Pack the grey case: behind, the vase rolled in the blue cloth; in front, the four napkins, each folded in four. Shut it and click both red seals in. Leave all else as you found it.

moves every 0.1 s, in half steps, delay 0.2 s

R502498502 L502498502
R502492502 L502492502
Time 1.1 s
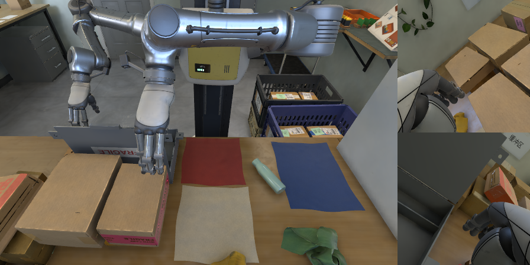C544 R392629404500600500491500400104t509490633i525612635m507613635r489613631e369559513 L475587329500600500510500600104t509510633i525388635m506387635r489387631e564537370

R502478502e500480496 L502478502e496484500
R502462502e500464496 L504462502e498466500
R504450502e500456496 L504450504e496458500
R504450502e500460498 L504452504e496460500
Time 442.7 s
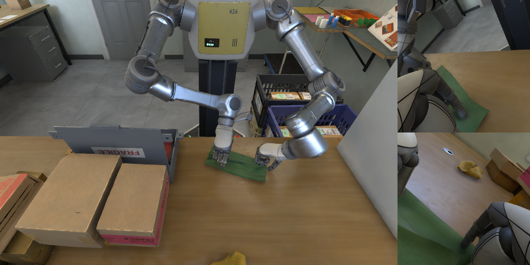C544 R525665380499600496474495404021t514524634i517576635m507547580r489544571e450584411 L566665375500600500582500442015t515472634i516427635m507453581r489457571e629610431

R498504498504500498500t499495501i499508502m500500501r500500501
Rt497482505i498520506
Rt496479505i497520505 Li500501500
R498500502t497484502i498512501
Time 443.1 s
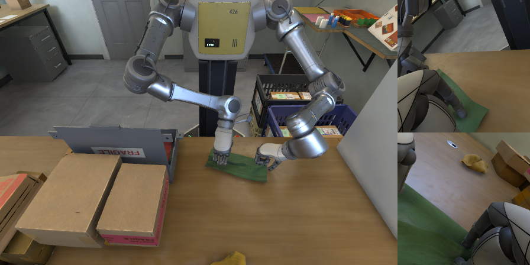C544 R525665380500600500474500404008t516534633i517569634m507547579r489544571e448583411 L566665375500600500582500442016t515472634i516427635m507453581r489457571e629609431

Rt498486501i499507500
Ri499502500
Ri500497500
Rt499496500 Li500499500
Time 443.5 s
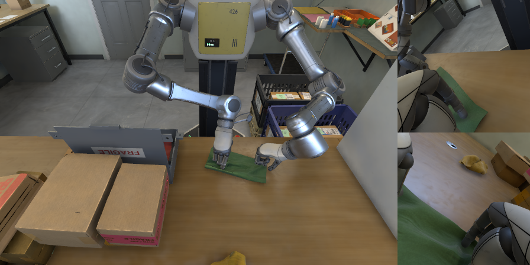C544 R525665380500600500474500404028t514520634i516581636m507547580r489544571e448583411 L566665375500600500582500442015t515472634i516427635m507453581r489457571e629610431

Rt500498500i501496500
Rt500499500
Rt500501501
hold
Rt501502500
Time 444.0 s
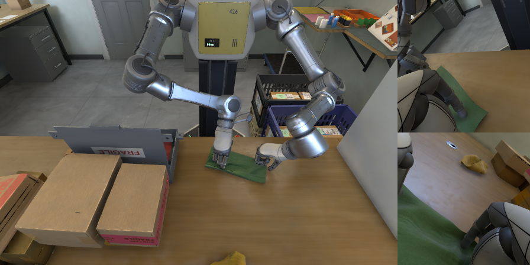C544 R525665380500600500474500404026t513520635i517576636m507547580r489544571e448583411 L566665375500600500582500442015t515472634i516427635m507453581r489457571e629610431

R500504502498500500500t501503500
R500504502496500502500t500501500i499502500
R498506504t500502500
R498506502496500502500t500501499i500503500
R498508502494500500500
Rt500501499
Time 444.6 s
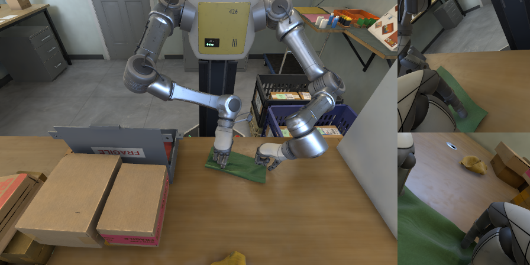C544 R525665380500600499474499403026t514521635i516578636m507547580r489544571e449583411 L566665375500600500582500442015t515472634i516427635m507453581r489457571e629610431

hold
R498508502498502502500t501502500
hold
Rt501503501
